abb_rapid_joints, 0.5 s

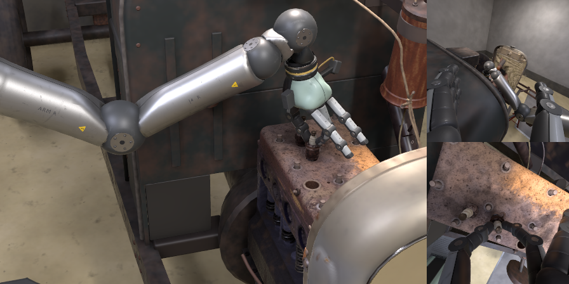R joints 53 0 6 68 -12 -109 67, 742 -260 102, 21 0 -98, 49 -87 11, 12, tips 0 -16 145, 23 103 129, 0 14 147, -23 103 129. L joints 74 49 -22 138 -61 -6 -141, 465 34 485, 54 -84 -11, -82 -55 16, 126, tips 0 76 145, 23 -74 147, 0 -74 147, -23 -74 147. Torso joints 649. Camera 291 -1276 782, 20 82 -53, 97 -25 -1
T_ROB_R: MoveAbsJ [53.5,0.3,6.4,68.1,-12.0,-109.3,66.5], vmax, fine, tool0;
T_ROB_R: g_MoveTo 11.6;
T_ROB_R: Set_thumb [0.0,-15.6,145.3];
T_ROB_R: Set_index [23.0,102.7,129.0];
T_ROB_R: Set_middle [0.0,13.7,146.8];
T_ROB_R: Set_ring [-23.0,102.5,129.0];
T_ROB_L: MoveAbsJ [74.2,49.3,-22.3,137.6,-61.0,-6.3,-140.9], vmax, fine, tool0;
T_ROB_L: g_MoveTo 126.1;
T_ROB_L: Set_thumb [0.0,75.8,144.9];
T_ROB_L: Set_index [23.0,-74.1,146.5];
T_ROB_L: Set_middle [0.0,-74.1,146.5];
T_ROB_L: Set_ring [-23.0,-74.1,146.5];
Set_torso [648.8];

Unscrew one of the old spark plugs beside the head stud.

T_ROB_R: MoveAbsJ [56.4,-2.4,17.4,64.1,-40.0,-111.0,30.5], vmax, fine, tool0;
T_ROB_R: g_MoveTo 0.0;
T_ROB_R: Set_thumb [0.0,11.3,129.7];
T_ROB_R: Set_index [23.0,92.4,137.7];
T_ROB_R: Set_middle [0.0,-27.8,119.1];
T_ROB_R: Set_ring [-23.0,92.1,137.7];
T_ROB_L: MoveAbsJ [74.3,49.3,-22.4,137.6,-61.1,-6.3,-140.8], vmax, fine, tool0;
